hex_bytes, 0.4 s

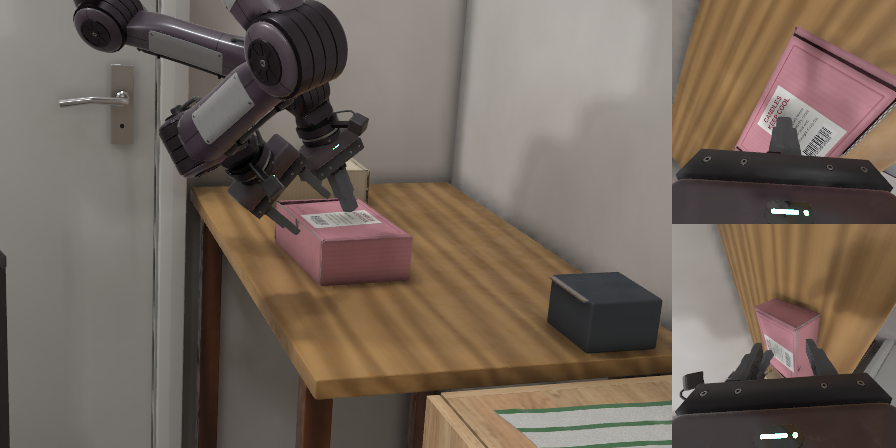R -18 452 1614, 60 62 51, -60 77 -22, 60. L 48 483 1769, 40 91 15, -62 39 -68, 0. Base. Camera 581, 2 28 96, 100 -6 0

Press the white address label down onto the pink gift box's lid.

A157A570C7038048457477A08C28C4800800800FFF800800800
